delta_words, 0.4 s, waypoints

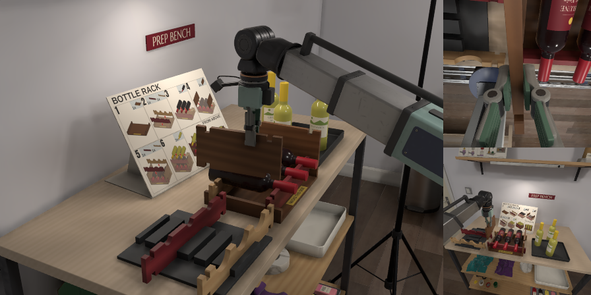R 73 425 1095, -1 100 0, 38 0 92, 11. Camera 642, 0 38 93, 100 0 0

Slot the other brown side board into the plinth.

R right 11 down 32 away 6 cw 5 close 11
